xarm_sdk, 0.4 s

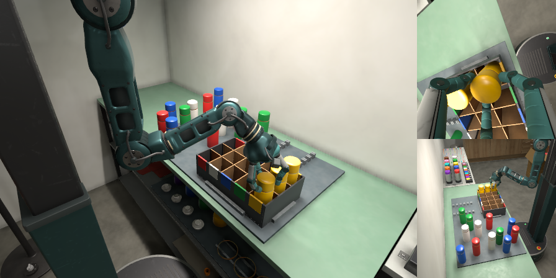R 375 -213 159, 14 -19 -97, -56 79 -24, 49, tips 0 -32 152, 30 17 152, -28 16 153. Base. Camera -94 -522 632, 54 66 -52, 78 -63 0
arm.set_servo_cartesian([374.8, -212.6, 159.3, -166.3, 0.3, -144.7])
arm.set_gripper_position(284)
arm.move_thumb(0.0, -32.2, 152.0)
arm.move_index(29.7, 17.2, 152.0)
arm.move_middle(-28.1, 16.2, 152.6)
base.move(0.0, 0.0, 0.0)

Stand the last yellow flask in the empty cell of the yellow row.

arm.set_servo_cartesian([374.5, -212.6, 160.1, -166.3, 0.3, -144.7])
arm.set_gripper_position(382)
arm.move_thumb(0.0, -43.0, 152.2)
arm.move_index(38.2, 22.3, 152.3)
arm.move_middle(-37.7, 21.7, 152.8)
base.move(-0.1, 0.0, 0.0)
